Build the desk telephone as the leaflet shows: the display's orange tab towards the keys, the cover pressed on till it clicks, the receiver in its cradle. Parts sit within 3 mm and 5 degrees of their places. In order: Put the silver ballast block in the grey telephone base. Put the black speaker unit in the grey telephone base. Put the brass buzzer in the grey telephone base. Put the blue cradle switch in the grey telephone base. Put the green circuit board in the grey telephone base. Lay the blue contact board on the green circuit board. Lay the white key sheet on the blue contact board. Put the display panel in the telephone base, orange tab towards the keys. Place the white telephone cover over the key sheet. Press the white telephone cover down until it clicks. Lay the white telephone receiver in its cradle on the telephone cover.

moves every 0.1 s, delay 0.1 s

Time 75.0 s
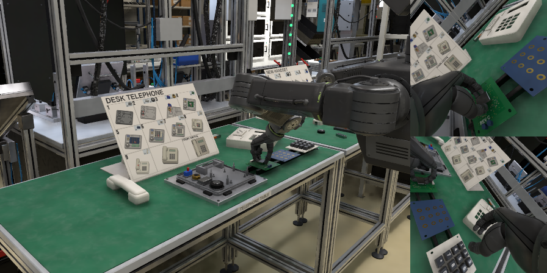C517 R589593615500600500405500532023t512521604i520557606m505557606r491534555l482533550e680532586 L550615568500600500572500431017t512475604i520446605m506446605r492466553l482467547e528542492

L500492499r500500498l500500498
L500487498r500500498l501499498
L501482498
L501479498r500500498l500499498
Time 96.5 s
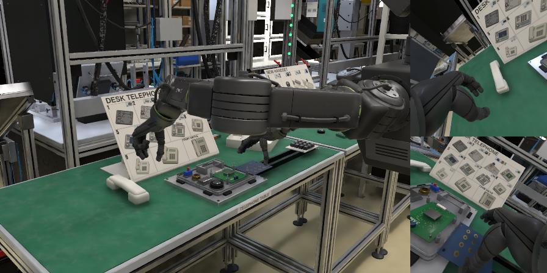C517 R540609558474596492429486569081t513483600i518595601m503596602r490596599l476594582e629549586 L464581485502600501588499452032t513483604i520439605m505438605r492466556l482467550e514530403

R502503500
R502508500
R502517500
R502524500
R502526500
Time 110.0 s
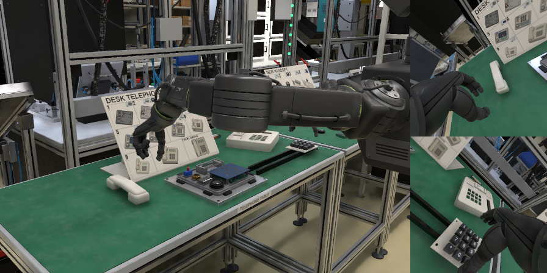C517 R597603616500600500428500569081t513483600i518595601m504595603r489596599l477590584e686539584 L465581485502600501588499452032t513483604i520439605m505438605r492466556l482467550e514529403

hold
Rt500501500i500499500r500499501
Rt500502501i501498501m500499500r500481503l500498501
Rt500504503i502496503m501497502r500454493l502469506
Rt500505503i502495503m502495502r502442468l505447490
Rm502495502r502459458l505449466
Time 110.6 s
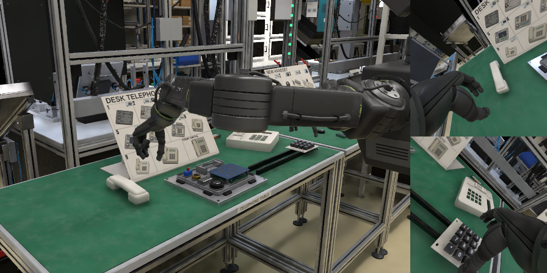C517 R597603616500600500428500569081t513485602i519593603m504594604r489563598l478572591e686539584 L465581485502600501588499452032t513483604i520439605m505438605r492466556l482467550e514529403

Rm501497501r502483467l502473462
Rl501494476
Rr500499494l501500493
Rr500500496l501500496
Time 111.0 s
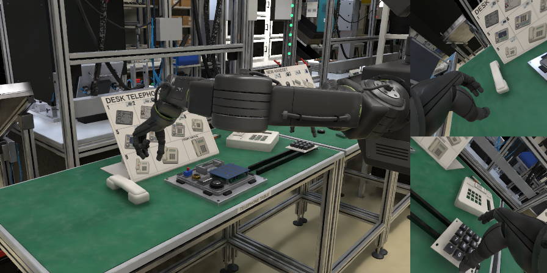C517 R597603616500600500428500569081t513489603i520589604m505590605r492534559l482532553e686539584 L465581485502600501588499452032t513483604i520439605m505438605r492466556l482467550e514529403

R501502500r500500498l501500498
R501506500r500500498
R501514500r500500499l500501499
R501522500
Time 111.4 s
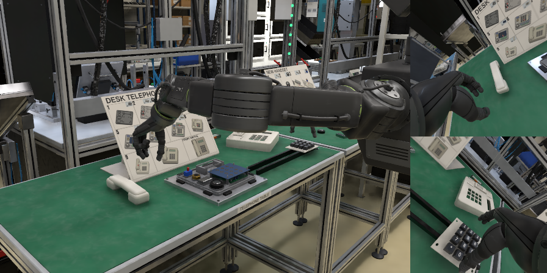C517 R597604616500600500428500569081t513489603i520589604m505590605r492534556l482532551e685539585 L465581485502600501588499452032t513483604i520439605m505438605r492466556l482467550e514529403

R501525500e491503505
R501524500
R501518499500501500500
R501512499
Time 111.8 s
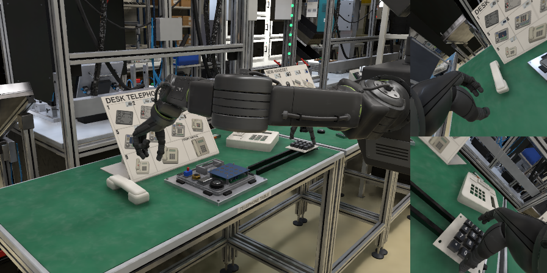C517 R597611617500600500428500569081t513489603i520589604m505590605r492534555l482533550e684540585 L465581485502600501588499452032t513483604i520439605m505438605r492466556l482467550e514529403

R501506499
hold
hold
hold
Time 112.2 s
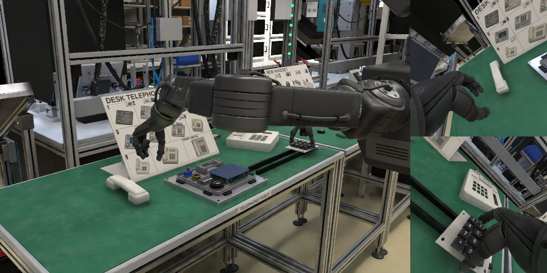C517 R597615616500600500428500570081t513489603i520589604m505590605r492534555l482533550e683541586 L465581485502600501588499452032t513483604i520439605m505438605r492466556l482467550e514529403

hold
Rt500505501i500492501m500494500
hold
Rm500494500
Rt500507500i500495500m500494500
Ri500495500m500494500
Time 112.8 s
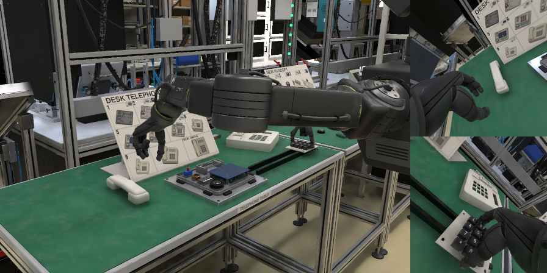C517 R597614616500600500428500570075t513494604i520581605m505583605r492534555l482533550e683541586 L465581485502600501588499452032t513483604i520439605m505438605r492466556l482467550e514529403

Rt500506500i500495500m500494500
Rt499500500i500501500m500494500
Rt500507501i500497500m500498500
Rt500515501i500494501m500495500r500500498l500500499
Rt501523501i499490501m500493500l500500498
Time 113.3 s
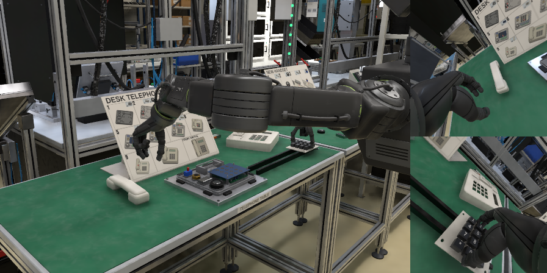C517 R597615616500600500428500570069t513497604i520579605m505579605r492534555l482533550e683541586 L465581485502600501588499452032t513483604i520439605m505438605r492466556l482467550e514529403

Rt501522500i499490501m500491500r500500497l501500498
R501497500m500490500l501500498
R501492500i499489501r500500498l501500498
R501487499r500500498l500500498
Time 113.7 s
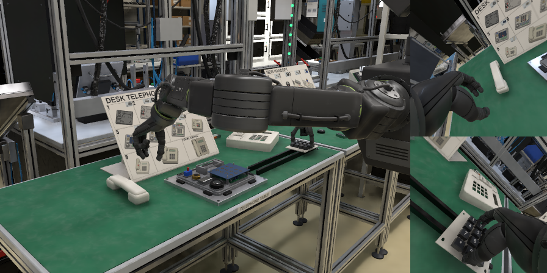C517 R597614617500600500428500570067t513500604i520579605m505579605r492534552l483533547e683541586 L464581485502600501588499452032t513483604i520439605m505438605r492466556l482467550e514529403

R501482499r500500498l500500498
R501479499
R501479499r500500498l500500498
R500481499
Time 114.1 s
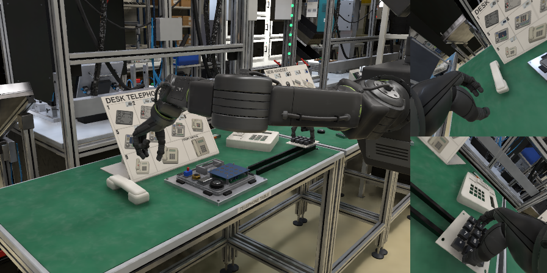C517 R598608616500600500428500570067t513500604i520579606m505579605r492533550l482533545e685539585 L465581485502600501588499452032t513483604i520439605m505438605r492466556l482467550e514529403

R500486499
Rr500501498l500501499
hold
hold
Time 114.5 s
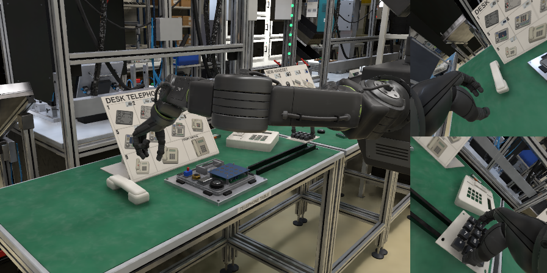C517 R597605616500600500428500570067t513500604i520579606m505579605r492534548l482534543e685539585 L464581485502600501588499452032t513483604i520439605m505438605r492466556l482467550e514529403

hold
R498499497
R494498492
R485497483
R475497474
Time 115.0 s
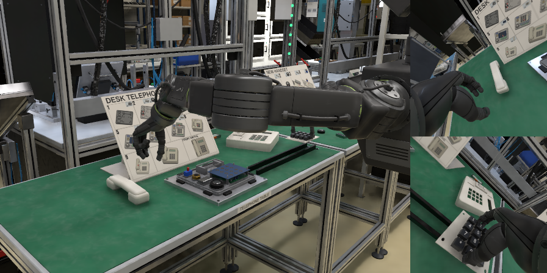C517 R596604614500600500428500570067t513500604i520579606m505579605r492534548l482534543e684538585 L465581485502600501588499452032t513483604i520439605m505438605r492466556l482467550e514529403

R464496464e467496511
R457495456e459495512
R452494452e449494512
R450494449e444495510
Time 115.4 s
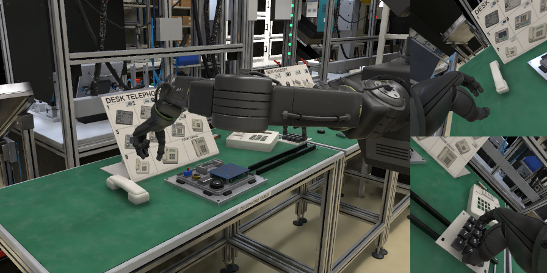C517 R585604604500600500428500570067t513500604i520579606m505579605r492534548l482534543e676538588 L465581485502600501588499452032t513483604i520439605m505438605r492466556l482467550e514529403

R449494448
R449494448
R449494448
R449494448e432498495
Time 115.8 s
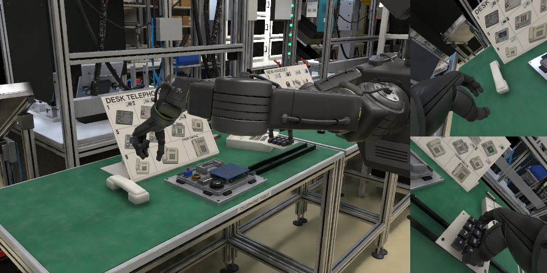C517 R566601586500600500429500570067t513500604i520579606m505579605r492534548l482534543e653536591 L464581485502600501588499452032t513483604i520439605m505438605r492466556l482467550e514530403

R450495448e431498490
R449494447e431497485
R450495447e431491479
R449494447e431483472
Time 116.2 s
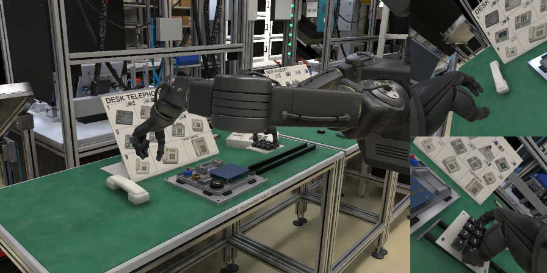C517 R549600569500600500429501570067t513500604i520579606m505579605r492534548l482534543e631535587 L464581485502600501588499452032t513483604i520439605m505438605r492466556l482467550e514529403

R450494448501500501500e433481466
R450494449e436480460
R451494450e440484456
R454496452e447492456
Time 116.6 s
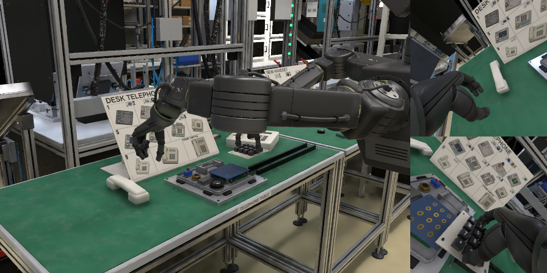C517 R534599554500600500429500570067t513500604i520579606m505579605r492534548l482534543e614530578 L464581485502600501588499452032t513483604i520439605m505438605r492466556l482467550e514529403

R460501459e457502461
R469507467
R480513478
R489515488
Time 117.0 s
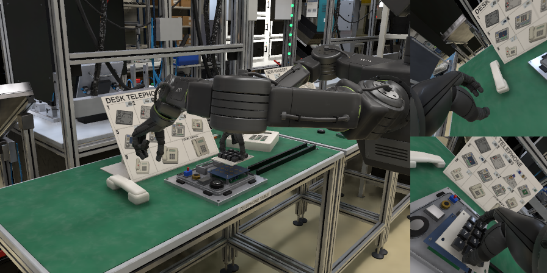C517 R520600540500600500429500570067t513500604i520579606m505579605r492534548l482534543e597530564 L464581485502600501588499452032t513483604i520439605m505438605r492466556l482467550e514529403

R496514495
R499510498
hold
R501502500
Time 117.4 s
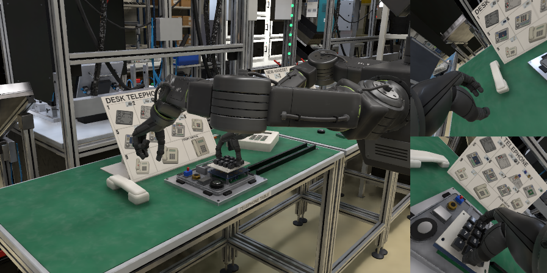C517 R518604539500600500429500570067t513500604i520579606m505579605r492534548l482534543e595533562 L464581485502600501588499452032t513483604i520439605m505438605r492466556l482467550e514529403

hold
hold
hold
hold
R502499500
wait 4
R502499501
hold
hold
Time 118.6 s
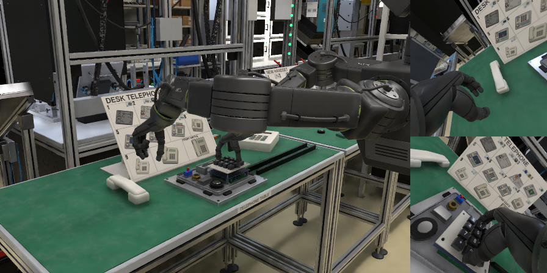C517 R519605539500600500429499570067t513500604i520579606m505579605r492534548l482534543e595533562 L464581485502600501588499452032t513483604i520439605m505438605r492466556l482467550e514529403

hold
R503500500
R503501500
R503503500
R503505500
R502507500
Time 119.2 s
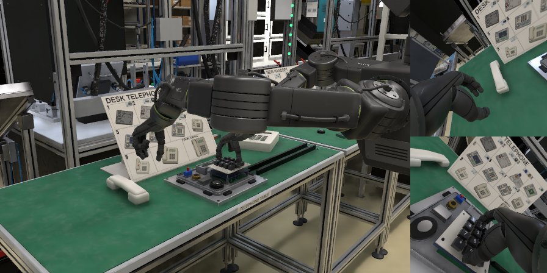C517 R519605539500600500429499570067t513500604i520579606m505579605r492534548l482534543e596534562 L464581485502600501588499452032t513483604i520439605m505438605r492466556l482467550e514529403

R502508500
R502507500
R502505500
Rt500520500i500489500m499490499r500501499l500501499
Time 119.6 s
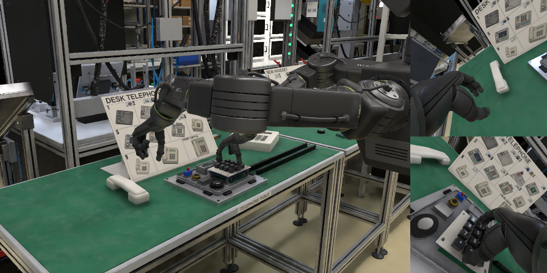C517 R519608539500600500429500570067t513500604i520579606m505579605r492534548l482534543e595535562 L464581485502600501588499452032t513483604i520439605m505438605r492466556l482467550e514529403

hold
hold
hold
hold
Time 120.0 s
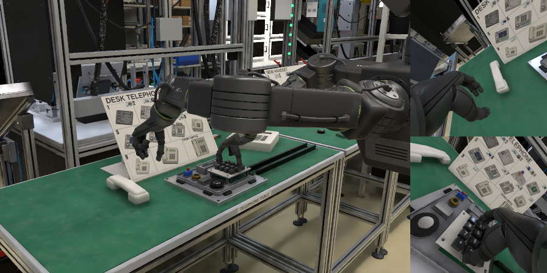C517 R519609539500600500429499570067t513500604i520579605m505579605r492535547l482535542e595536562 L464581485502600501588499452032t513483604i520439605m505438605r492466556l482467550e514529403

Rt500510501i500495501m500495500
Rt501500500i500500501m500500501
R501498500t500499500i500501500m500501500
R501497500t500499500i500501500m500502500
R502494500t500498500i500502499
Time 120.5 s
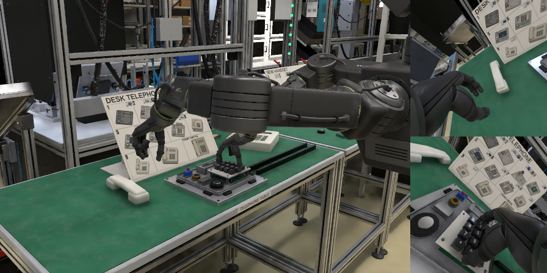C517 R519608539500600500429499570071t513497604i520580605m505581606r492535547l482535542e595536562 L464581485502600501588499452032t513483604i520439605m505438605r492466556l482467550e514529403

R502492500t500498500i500503500m500503500
R502488500t500494500i500507500m500506500r500500501l500499503
R502485500m500506500r500499505e501490500
R501484500r500499504l501498505e502488500
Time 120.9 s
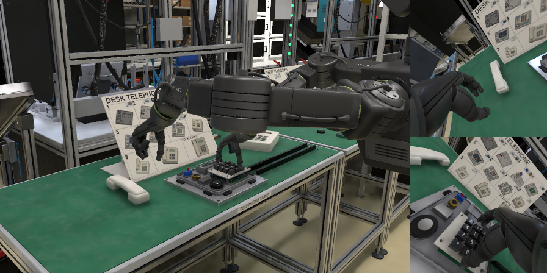C517 R519605539500600500428499570081t513492604i520587605m505586606r492535548l481534544e596534563 L464581485502600501588499452032t513483604i520439605m505438605r492466556l482467550e514529403

R501484500l500499502
R501487500r500499504l501498503
R502489500
Rr500500504l501499502
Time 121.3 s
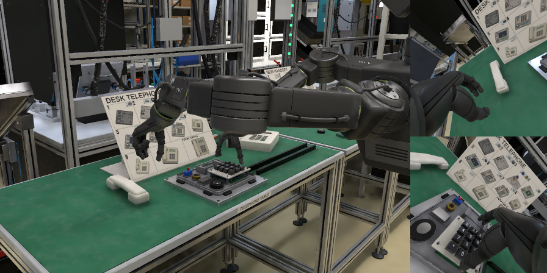C517 R519601539500600500428499570081t513491604i520588605m505588606r492533553l482532548e596530563 L464581485502600501588499452032t513483604i520439605m505438605r492466556l482467550e514529403

Rr500500502l500500501
hold
R501499500l500501501
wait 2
B503497502
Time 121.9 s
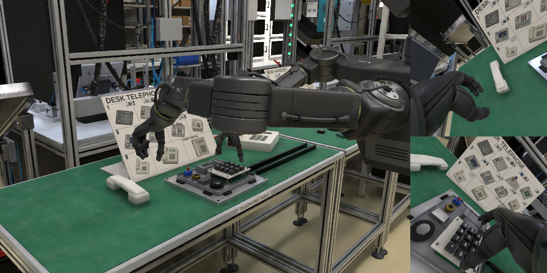C517 R519600539500600500429499570081t513491604i520588605m505588606r492533555l482533550e596530563 L464581485502600501588499452032t513483604i520439605m505438605r492466556l482467550e514529403

B510490510
B520479520
B529470529
B536463535
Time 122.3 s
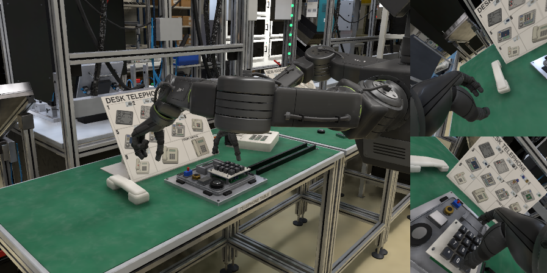C517 R515600544500600501425499566081t513491604i520588605m505588606r492533555l482533550e591530572 L463581486502600502590499457032t513483604i520439605m505438605r492466556l482467550e517529409

B540460538
B540460538
B537464535
B530470528
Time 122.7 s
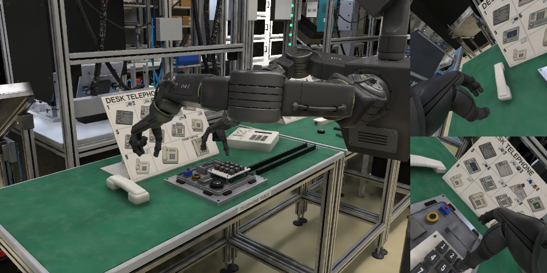C517 R505600555500600500418500557081t513491604i520588605m505588606r492533555l482533550e578530590 L460581492502600501594499467032t513483604i520439605m505438605r492466556l482467550e523529420

B520479519
B509490509
R503498497500500501500
hold
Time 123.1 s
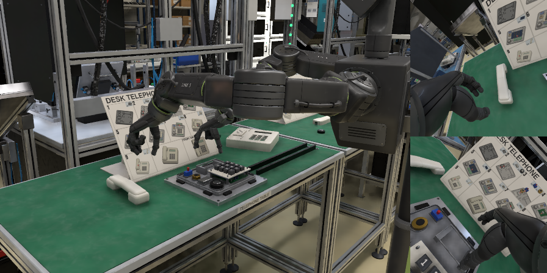C517 R503600558499600500416499554081t513491604i520588605m505588606r492533555l482533550e573530596 L460581494502600501595499470032t513483604i520439605m505438605r492466556l482467550e525529423

R501499499
hold
hold
hold
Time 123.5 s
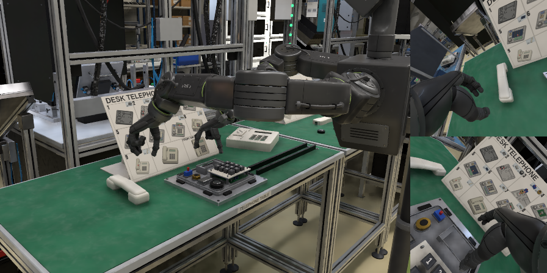C517 R502600558499600500416499554081t513491604i520588605m505588606r492533555l482533550e574530596 L460581493502600501595499470032t513483604i520439605m505438605r492466556l482467550e525529424

hold
hold
R505499504
R509500511t500506501i500496501m500498500
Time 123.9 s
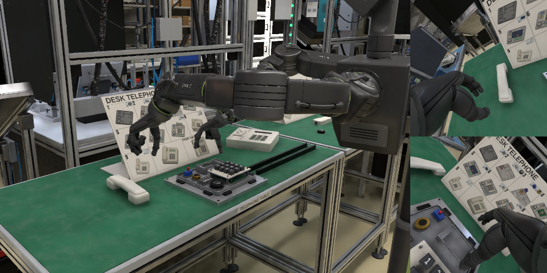C517 R503600558499600500416499554081t513491604i520588605m505588606r492533555l482533550e574530597 L460581493502600502595499470032t513483604i520439605m505438605r492466556l482467550e525529423

R518501523500501500500t500512501i500490501m500492500
R527501534500502500500t500514501i500487501m500489500
R537501546500503500500t500507500i500489500m500489500e529493539
R544501555500504500500t500504500i500498500m500495500e539492546
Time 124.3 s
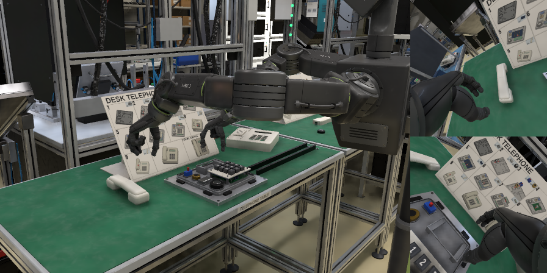C517 R508601565499600500417499555062t513503605i520576606m505579606r492533555l482533550e577530602 L460581493502600502595499470032t513483604i520439605m505438605r492466556l482467550e525529424

R549502561500504499500i500498500m500495500e546490547
R551502564500504499500t500506500i499500500m500499500e553492547
R551502565500504499500t499501500i500501500m500498500e557495544
R549502565500504499500t500501500m500499500e561498541
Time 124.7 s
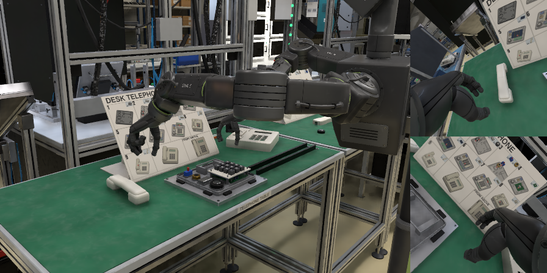C517 R525601587499600500419499559054t513508605i520574606m505574606r492533555l482533550e596526621 L460581493502600502595499470032t513483604i520439605m505438605r492466556l482467550e525530423

R541502565500504499500t500508499i500497499m500494499r500501499l500500499e558500534
R529502566500504499500t500499500i500498500m500499500r499500500l500500501e551501526
R509503567500504499500t500498500i500502500l500500501e535501516
R490502569500504499500i500501500r500500501l500500501
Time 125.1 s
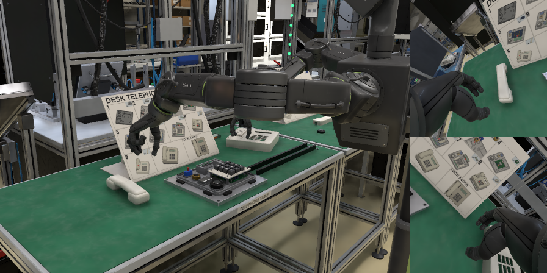C517 R535602609499600500422500562051t513509605i520574606m505571605r491533555l482533550e613526630 L460581493502600502595499470032t513483604i520439605m505438605r492466556l482467550e525529423

R475502569500504500500i500499500
R466502570500504500500
R461501570501504500500e477509492
R459501570501504501500e469511488
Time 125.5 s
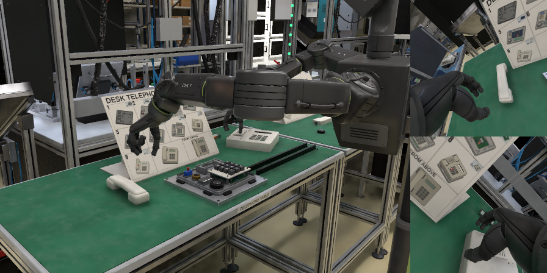C517 R525603631501600499425501566053t513507605i520573606m505572606r492534556l482533550e612529630 L460581493502600501595499470032t513483604i520439605m505438605r492466556l482467550e525529423

R459501568501504501500
R461503564
R467506553501503501500
R474509541
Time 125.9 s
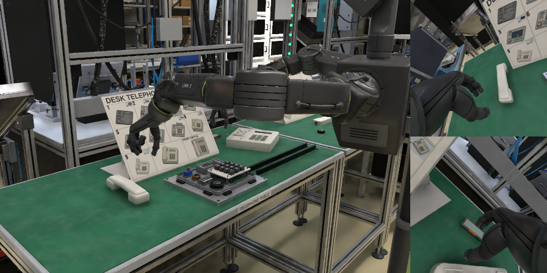C517 R513605652501600499427502568053t513507605i520573606m505572606r492534556l482533550e600535625 L460581493502600501595499470032t513483604i520439605m505438605r492466556l482467550e525530423

R484509526501502502500
R492508514
L502499500
hold
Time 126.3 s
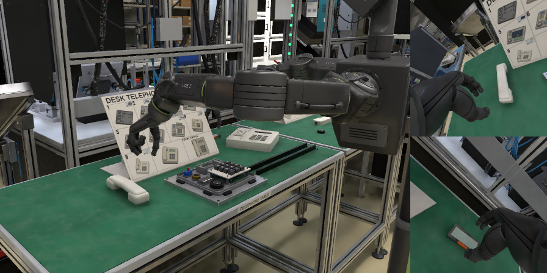C517 R508607659500600499428501570053t513507605i520573606m505572606r492534556l482533550e595541622 L460581493502600502595499470032t513483604i520439605m505438605r492466556l482467550e525530423

hold
hold
hold
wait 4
R502500499
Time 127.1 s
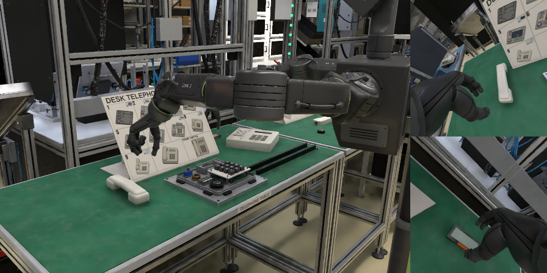C517 R508608659500600500428500570053t513507605i520573606m505572606r492534556l482533550e595541622 L460581493502600502595499470032t513483604i520439605m505438605r492466556l482467550e525530423

hold
hold
R502499499
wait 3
R501502500500499500500i500502500
R500507501t500505500i500499500m500497500r500500499l500500499
R500516502500498500500t500502500i500499500m500498500r499500500
R499523503500498500500i500497500
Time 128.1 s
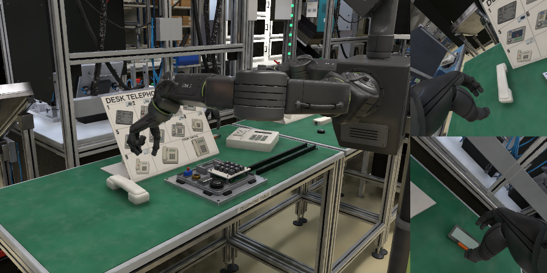C517 R508609659500600500428500569051t513508605i520573606m505571606r492534555l482533550e594543621 L460581493502600502595499470032t513483604i520439605m505438605r492466556l482467550e525530423

R500528502500498500500t500503500i500499500m500498500
R500527501t500509499i500497500m500495499r500500498l501500499
R501521500t500500499i500501500m500499500r501500500l501500500
R501513499t500497500i500499500m500502500
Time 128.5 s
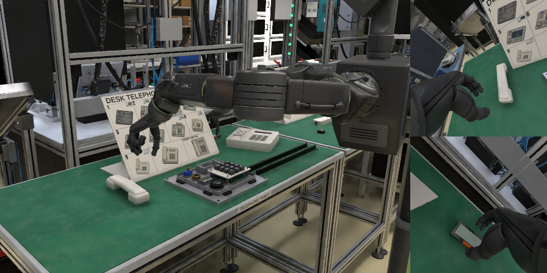C517 R507617660500600499426501568045t513512605i520571606m505569605r491534555l482533549e592549619 L460581493502600501595499470032t513483604i520439605m505438605r492466556l482467550e525530423

R502507500r500500501l500500501
hold
hold
R502499499
